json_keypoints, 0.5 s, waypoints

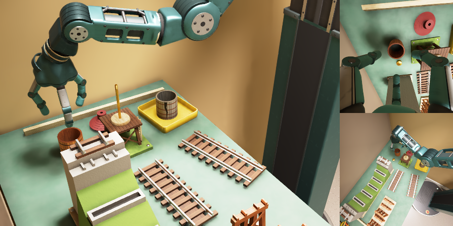R 596 -151 138, -1 0 -100, -79 62 1, 78, tips 0 -48 152, 41 24 152, -41 24 152. Base. Camera 790 679 726, -41 -69 -60, -85 52 -2
{"arm": {"points": [597.2, -150.4, 258.2, 634.7, -180.8, 137.9, 557.5, -120.5, 138.5], "thumb": [0.0, -47.5, 152.1], "index": [41.1, 23.7, 151.9], "middle": [-40.7, 23.5, 151.9]}, "base": [0.0, 0.0, 0.000]}

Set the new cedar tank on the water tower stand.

{"arm": {"points": [595.1, -151.3, 170.8, 634.5, -181.2, 50.9, 555.4, -122.7, 50.6], "thumb": [0.0, -47.0, 152.1], "index": [41.2, 24.2, 152.0], "middle": [-40.5, 23.3, 152.0]}, "base": [0.1, 0.0, 0.000]}
